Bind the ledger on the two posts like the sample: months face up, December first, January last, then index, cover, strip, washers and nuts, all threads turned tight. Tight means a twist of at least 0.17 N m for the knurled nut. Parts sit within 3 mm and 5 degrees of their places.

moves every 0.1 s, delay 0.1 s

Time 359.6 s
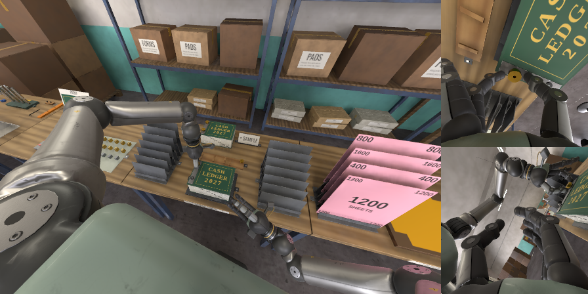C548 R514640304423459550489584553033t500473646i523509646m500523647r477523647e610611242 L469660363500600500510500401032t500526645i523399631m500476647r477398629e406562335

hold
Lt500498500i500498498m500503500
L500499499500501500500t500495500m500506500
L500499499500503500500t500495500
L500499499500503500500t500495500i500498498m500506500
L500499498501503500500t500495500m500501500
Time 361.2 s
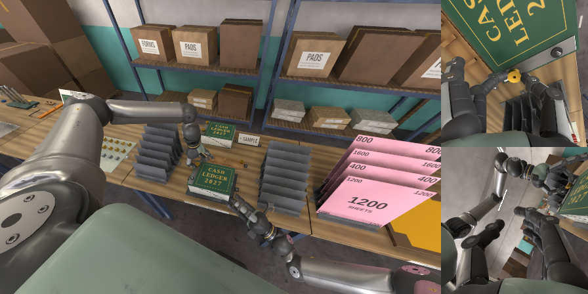C548 R514640304423459550489584553033t500473646i523509646m500523647r477523647e609611242 L469661363500600500420500440018t500519644i523414641m500483646r477411639e407560335

L500498498500554500500i500507503m500527487r500507504e504493503
L501498499500553500500t500484494i500506503m500527488r500507504
L501499499500553500500i500504502r500507503
L500499498500554500500
L500498498500553501500e504493502
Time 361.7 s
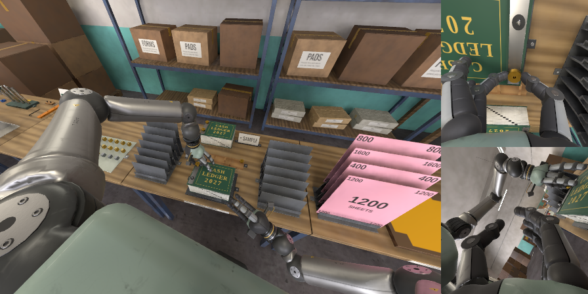C548 R514640304423459550489584553033t500473646i523509646m500523647r477523647e610611242 L469660363500600500406500535018t500519644i523421645m500483646r477421644e407557336

L500499499500553501500t500484494m500525489r500501501
L501499499500553500500
L500498498500549500500t500485494m500524489e504493503
L500499498500531500500m500524490
L501499499500511500500m500523490
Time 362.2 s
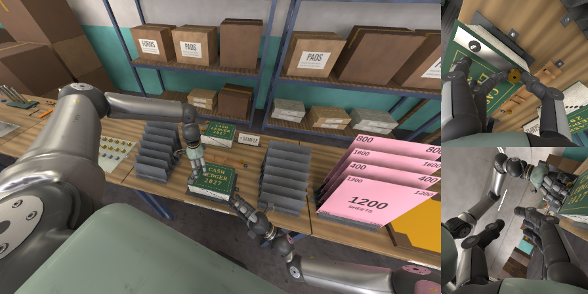C548 R514640304423459550489584553033t500473646i523509646m500523647r477523647e610611242 L469660363500600500473500596018t500519645i523422645m500483646r477422645e408554336

hold
hold
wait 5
L501499498500499500500t500493498m500512496
L501499498500498500500t500501500m500501500
L501499498500497500500m500499500
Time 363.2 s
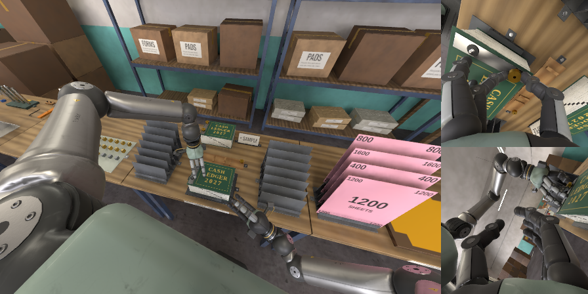C548 R514640304423459550489584553033t500473646i523509646m500523647r477523647e610611242 L469660363500600500476500597019t500519645i523422645m500483646r477422645e409553337

L501499499500497500500
L501499499500495500500t500500499m500499500
L501499499501492500500t500501500m500499500
L500499499501484500500t500504500m500496500
L500499498500475500500t500505500m500496500
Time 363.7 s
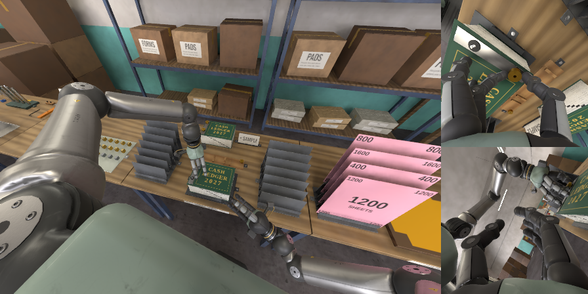C548 R514640304423459550489584553033t500473646i523509646m500523647r477523647e610611242 L469660363500600500467500594023t500522645i523422645m500481647r477422645e409554337

L500499498500464500500
L500499499500455500500t500501500i500491495r500491495
L500499499500450500500i500484491r500485492e502504501
L500499499500449500500i500481489m500499500r500480488
L501499499500448500500i500484489r500485490
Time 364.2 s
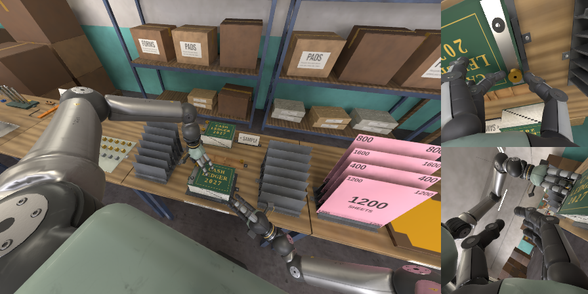C548 R514640304423459550489584553033t500473646i523509646m500523647r477523647e610611242 L469660363500600500414500550031t500526645i523415642m500477647r477416642e408556336

L500499499500449500500i500490492r500490492
L500499499500449500500e502503501
L500499499500449500500t500501500i500497498
L501498499500449500500i500498498r500497498
L500499498500449500500i500496496
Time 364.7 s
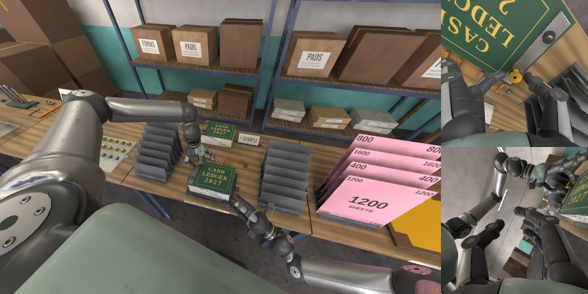C548 R514639304423459550489584553033t500473646i523509646m500523647r477523647e610611242 L469660363500600500410500457031t500525645i523402633m500476647r477403634e407558336

L500499498500448501500i500496497r500496496
L500499499500448500500r500496496e501504500
L500499499501449500500
L500499499501452500500
L500499498500470500500
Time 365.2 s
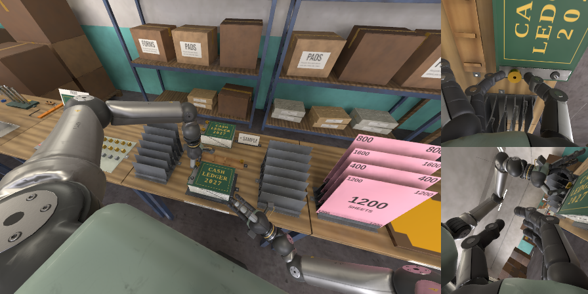C548 R514640304423459550489584553033t500473646i523509646m500523647r477523647e610611242 L469660363500600500484500401032t500526645i523397629m500476647r477398630e407562335

hold
hold
hold
L500499498500501500500t500497500m500504500
L500499498500503500500t500495500m500506500
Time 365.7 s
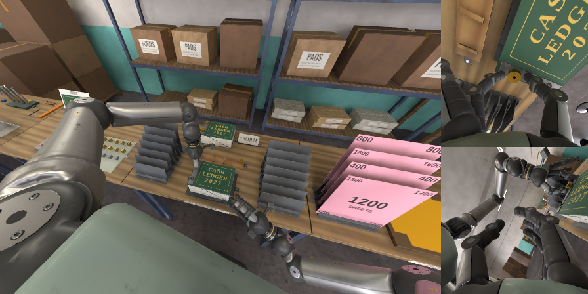C548 R514640304423459550489584553033t500473646i523509646m500523647r477523647e610611242 L469660363500600500510500401032t500526645i523397629m500476647r477397629e406563335

L500499499500503500500
L500499499500503500500t500495500m500506500
L500500499500504500500t500495500m500501499
L500500498500505500500t500499500m500503499
L500499498500510500500t500493498i500503503m500513495r500503503
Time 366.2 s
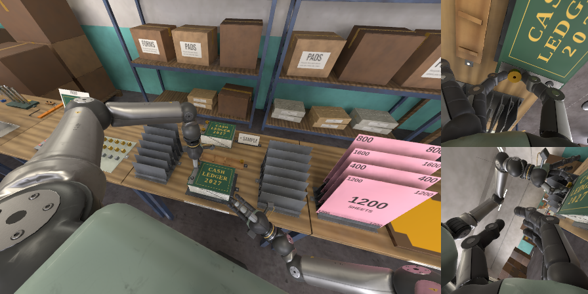C548 R514640304423459550489584553033t500473646i523509646m500523647r477523647e610611242 L469660363500600499504499400022t500520645i523397629m500481647r477397629e406563335

L500499499501518500500t500487495i500506505m500524490r500505504
L500499499500533500500t500482492i500506505m500530485r500506505e504494503
L500499498500546500500i500506505m500528487r500506505
L500499498500551500500t500483493i500506505r500506505
L500498498500553500500i500506505r500507505
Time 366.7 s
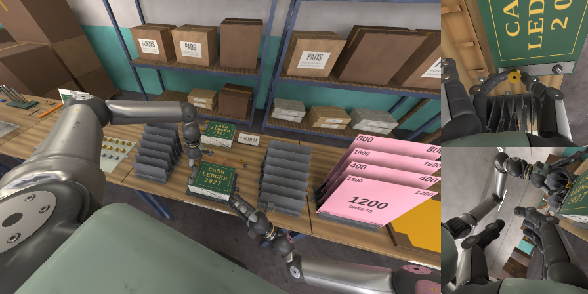C548 R514640304423459550489584553033t500473646i523509646m500523647r477523647e610611242 L469660363500600500449500414018t500519644i523403634m500483646r477403634e407561335

L500498498500553500500i500507505r500507505e503494502
L500499498500554500500r500507504
L500498498500552500500r500507504
L500498498500553500500i500502501r500507504e503494502
L500499499500553500500i500502501m500527488r500507504
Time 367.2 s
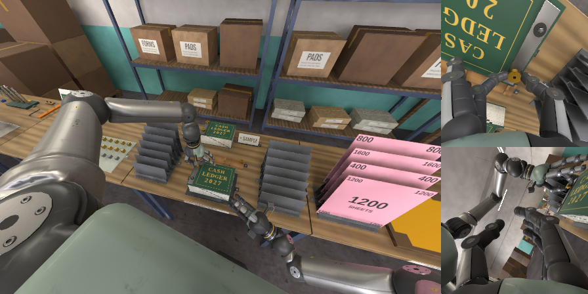C548 R514640304423459550489584553033t500473646i523509646m500523647r477523647e610611242 L469660362500600500400500496018t500519644i523411640m500483646r477414641e407558335

L500498499500553501500i500503502r500507504
L500498498500553500500i500504502
L500499499500553500500e505492503
L500499499501553500500
L500498498501549500500t500484493i500502501m500526488
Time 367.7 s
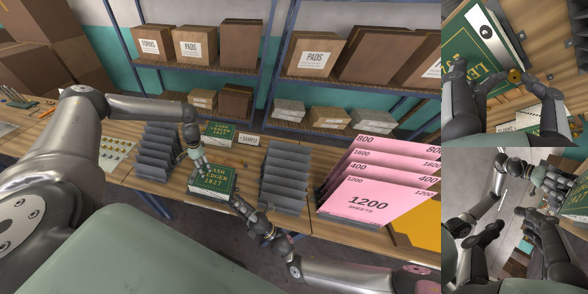C548 R514640304423459550489584553033t500473646i523509646m500523647r477523647e610611242 L469660363500600500443500582018t500519644i523416643m500483646r477421645e408555336

L500498498500531500500t500484494i500503501
Lm500525489
Li500503501
Li500503501
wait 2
Lt500485494m500523490
hold
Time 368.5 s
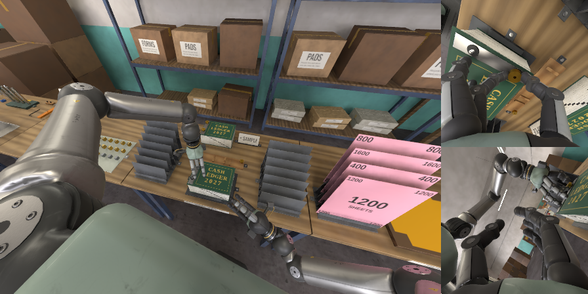C548 R514640304423459550489584553033t500473646i523509646m500523647r477523647e610611242 L469660362500600500476500597018t500519644i523422645m500483646r477421645e408554336

hold
L500498499500499500500t500492497m500512496
L500498499500498500500t500499500m500501500
L500498498500497500500t500501500m500499500
L500499498501497500500t500501500
L500499498501496500500m500500499
L500499499500493500500t500501500m500499500
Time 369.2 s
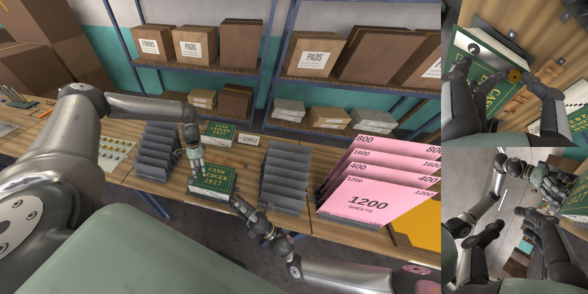C548 R514640304423459550489584553033t500473646i523509646m500523647r477523647e610611242 L469660362500600500472500596022t500521645i523422645m500481647r477421645e408554336

L500499499500484500500t500504500m500496500
L500499499500475500500t500505500m500495500
L500499499500463500500t500503500i500497499r500497499e503502502
L501499499500454500500i500488493r500487493
L501499499500449500500i500486492r500483489
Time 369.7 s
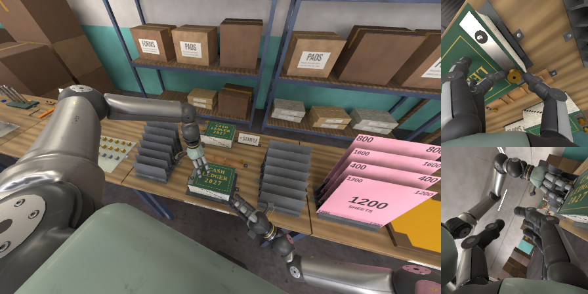C548 R514640304423459550489584553033t500473646i523509646m500523647r477523647e610611242 L468660363500600500438500579030t500525645i523421645m500477647r477421645e408555336

L500499498500448500500i500486492r500485490
L500499498500448500500i500489493
L500499499500449500500i500490493r500491493e502502501
L500499499500449500500i500493494
L501498499501449500500i500495495
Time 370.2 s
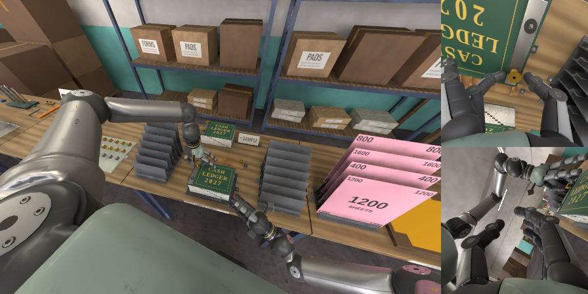C548 R514640304423459550489584553033t500473646i523509646m500523647r477523647e610611242 L469660362500600500400500494032t500525645i523403634m500476647r477402633e407558336

L500499498500448501500r500498498
L500499499500449500500i500496496
L500499499500449500500i500496496
L500499499500448500500i500496496r500498498e501503500
L500499498500448500500r500497497
